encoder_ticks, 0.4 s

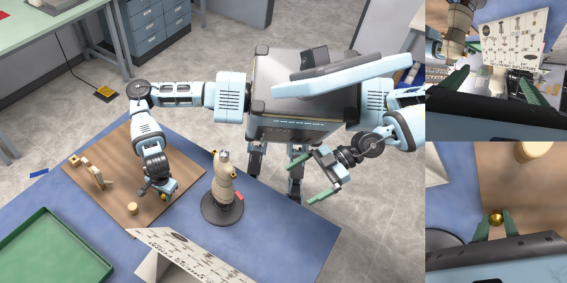R joints -28 88 47 120 84 -83 -128, 366 -465 36, 0 0 -100, -39 -92 0, 29. L joints -7 147 55 126 80 -9 52, 449 -19 333, 40 -79 -47, 89 45 -1, 110. Torso joints 389. Base. Camera 960 -208 1092, -64 -8 -76, -11 99 0
1730,3045,2578,3416,3004,1109,593,29,1967,3718,2675,3485,2953,1942,2643,110,389,0,0,2048

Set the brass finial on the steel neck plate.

1752,3040,2595,3423,3019,1072,592,0,1967,3718,2676,3486,2952,1942,2644,110,389,0,0,2048
